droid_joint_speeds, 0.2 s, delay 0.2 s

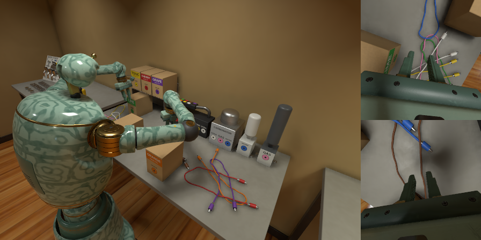R joints 97 38 -79 98 123 -113 32, 543 -162 122, 4 7 -100, 91 -42 1, 24. L joints 118 51 -95 96 141 -102 -8, 543 230 201, 1 -25 -97, -100 -9 1, 30. Torso joints 222. Base. Camera -179 -747 732, 70 49 -51, 60 -80 4

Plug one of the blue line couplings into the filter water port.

[-0.29, -0.12, -0.06, -0.18, -0.38, 0.18, -0.13, 0.78, 0.00, 0.00, 0.00, 0.01, 0.00, 0.00, 0.01, 0.73, 0.000, 0.000, 0.000, 0.00]
